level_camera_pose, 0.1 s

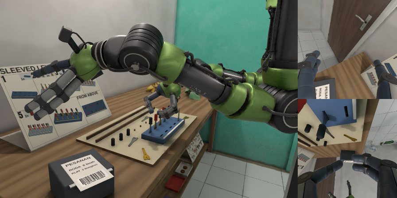R 29 239 661, -45 68 -59, 83 5 -56, 19, tips 0 -18 130, 12 18 131, -12 18 130. L -229 104 422, -84 50 -19, -39 -32 86, 126, tips 0 75 145, 12 -74 147, -12 -74 147. Base. Camera 364, 1 27 96, 100 -4 0
R507560415455568441583505444019t500500500i500500500m500500500 L443526355416550481461468586126t500500500i500500500m500500500 B500500500

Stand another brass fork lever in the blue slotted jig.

R503564410473587459595516472019t500501500i500501500
